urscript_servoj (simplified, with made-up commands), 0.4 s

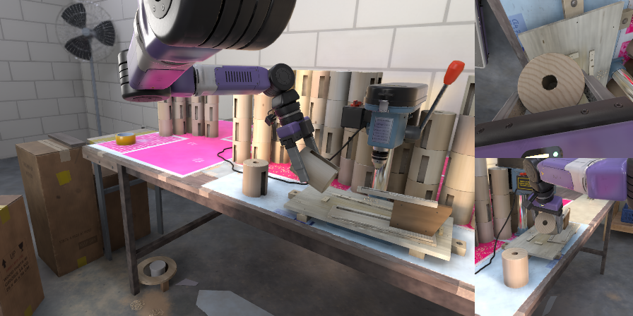R joints -100 75 93 102 85 73 -117, 692 304 100, 27 -34 -90, 87 48 8, 82. Torso joints 382. Camera 199 -305 370, 39 87 -30, 92 -40 2
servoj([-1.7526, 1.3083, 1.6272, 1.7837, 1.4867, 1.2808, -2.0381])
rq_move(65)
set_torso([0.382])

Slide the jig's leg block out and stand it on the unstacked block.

servoj([-1.6968, 1.4735, 1.6235, 1.8436, 1.5927, 1.3726, -2.1015])
rq_move(89)
set_torso([0.381])
